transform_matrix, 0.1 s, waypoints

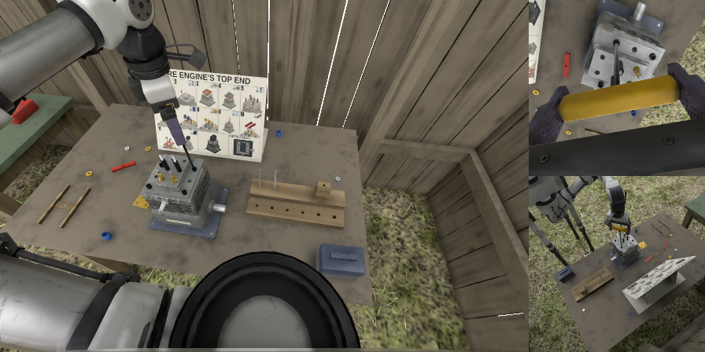R 633 197 352, 0 -1 -100, -91 -42 1, 99. Base. Head 0 54. Camera 243 0 694, 59 0 -81, 0 -100 0
matrix: 0.416 -0.909 0.000 0.633 -0.909 -0.416 -0.012 0.197 0.011 0.005 -1.000 0.352; gripper: 0.099
base: 0.000 0.000 0.000
head: 0.000 0.944

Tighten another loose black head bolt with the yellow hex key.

matrix: 0.314 -0.949 -0.002 0.633 -0.949 -0.314 -0.012 0.197 0.011 0.005 -1.000 0.341; gripper: 0.089
head: -0.005 0.944
